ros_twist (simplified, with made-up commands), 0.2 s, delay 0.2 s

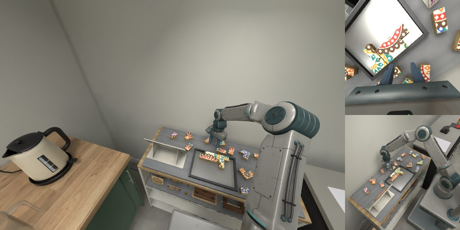R 584 61 894, -14 1 -99, 61 79 -8, 41. Base. Camera 6 174 1555, 75 22 -62, 28 -96 0

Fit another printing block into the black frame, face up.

twist: {linear: {x: 0.110, y: -0.069, z: -0.039}, angular: {x: -0.01, y: -0.22, z: -0.97}}
gripper: {position: 0.041}
cmd_vel: {linear: {x: 0.000, y: 0.000}, angular: {z: 0.00}}
